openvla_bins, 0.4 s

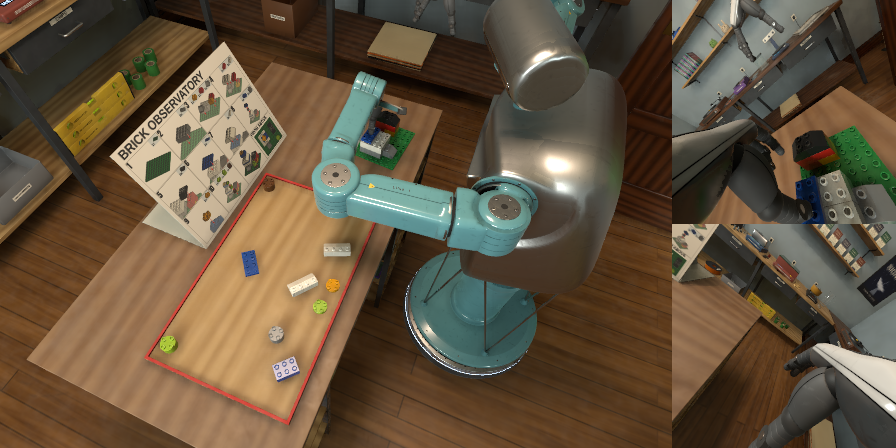R 283 -575 1202, -1 55 83, -82 -48 31, 96, tips 15 -12 123, 21 106 124, 4 106 125. L 105 -295 1171, 0 50 87, -15 86 -49, 48, tips 15 -3 123, 15 -89 124, 6 -43 74. Base. Camera 888, 1 -55 -83

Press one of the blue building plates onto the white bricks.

128 128 128 128 128 128 255 128 128 128 128 128 128 128 128 128 128 133 136 128 128 128 124 127 127 128 128 128 128 128 128 128 128 128 128
